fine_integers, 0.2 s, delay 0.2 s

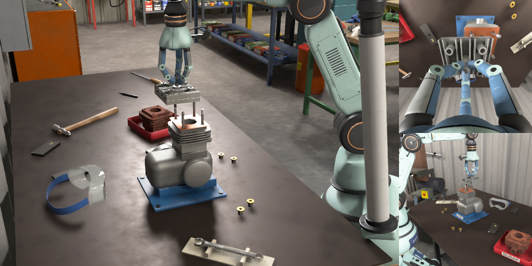R 462 114 327, 0 0 -100, -20 98 0, 6, tips 0 -10 146, 10 6 146, -9 6 146. Base. Camera -22 1242 711, 32 -86 -41, -94 -34 0
46197,11443,32694,-3202,31222,42,592,0,-984,14619,1024,623,14617,-932,594,14570,0,0,0

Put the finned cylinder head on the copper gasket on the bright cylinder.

45152,11954,32548,-3142,31343,-2,855,0,790,13534,-1266,-863,12924,1241,-706,12979,12,-9,0
